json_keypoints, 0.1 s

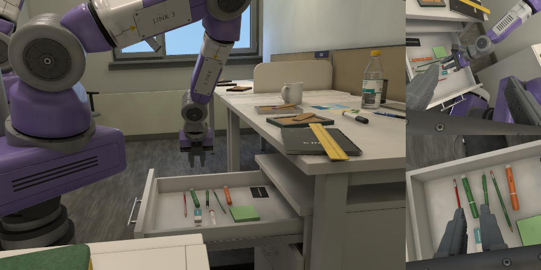R 436 -130 160, 37 33 -87, 68 -73 0, 22. L 441 65 539, -10 -80 -59, -89 -19 41, 94. Camera -202 -703 466, 74 63 -25, 64 -77 -4
{"right": {"points": [391.5, -170.4, 264.5, 421.5, -114.9, 160.3, 449.9, -145.7, 160.5]}, "left": {"points": [453.4, 161.3, 609.9, 390.1, 54.3, 562.9, 491.7, 75.7, 515.8]}}

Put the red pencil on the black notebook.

{"right": {"points": [385.8, -142.1, 219.6, 415.6, -83.4, 117.1, 445.0, -113.3, 117.1]}, "left": {"points": [453.4, 161.1, 610.0, 390.1, 54.2, 563.0, 491.7, 75.6, 515.9]}}
